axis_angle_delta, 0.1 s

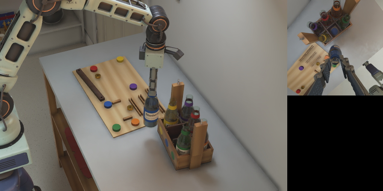R 561 -35 290, 0 0 -100, -49 -87 0, 29. Base. Camera 35 -1055 1309, 32 66 -68, 91 -41 3

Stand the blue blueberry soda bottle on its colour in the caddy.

position: 2.1 -4.2 1.4; rotation: -0.57 -0.81 -0.12 0.5; gripper: 0.0
base: 0.0 0.0 0.0
